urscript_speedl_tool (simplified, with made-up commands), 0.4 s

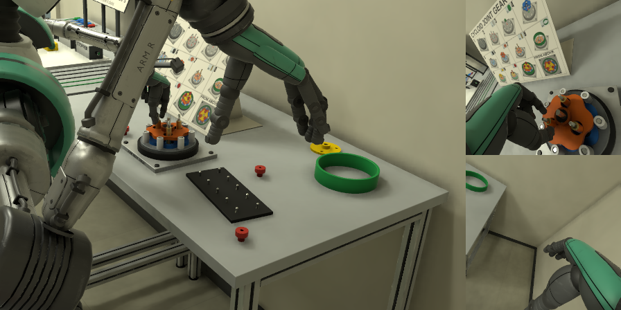R 51 256 636, 0 100 0, 95 0 32, 96, tips 15 -12 123, 21 106 124, 4 106 125, -13 107 122, -28 104 102. L -150 527 1367, 2 100 3, -31 3 -95, 14, tips 15 -27 124, 15 -67 125, 6 -45 71, -10 -40 63, -21 -39 58. Base. Camera 1469, 3 41 91, 100 -7 0

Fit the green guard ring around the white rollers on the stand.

right: speedl(in_tool([0.000, 0.000, 0.000, 0.00, 0.00, 0.00]), a=5)
right: rq_move(0)
right: set_thumb([0.000, 0.000, 0.000])
right: set_index([0.000, 0.000, 0.000])
right: set_middle([0.000, 0.000, 0.000])
right: set_ring([0.000, 0.000, 0.000])
right: set_little([0.000, 0.000, 0.000])
left: speedl(in_tool([0.000, -0.003, -0.092, 0.00, 0.00, 0.00]), a=5)
left: rq_move(219)
left: set_thumb([0.000, 0.000, 0.000])
left: set_index([0.000, 0.000, 0.000])
left: set_middle([0.000, -0.001, 0.006])
left: set_ring([0.000, 0.000, 0.003])
left: set_little([0.000, 0.000, 0.000])
set_base([0.000, 0.000, 0.000])
